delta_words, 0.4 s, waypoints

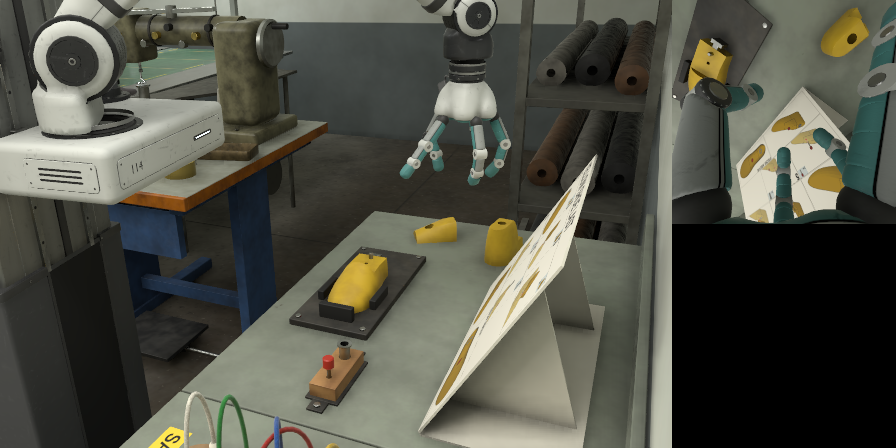R 204 345 1067, 0 100 0, 74 0 -67, 75, tips 0 -48 147, 113 -36 129, 26 36 147, -27 36 147, -113 -36 129. Camera 568, -1 38 92, 100 4 0

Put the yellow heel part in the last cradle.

R right 40 down 11 away 41 cw 31 close 4t500504500i500500500m500500499r501500500l500500500
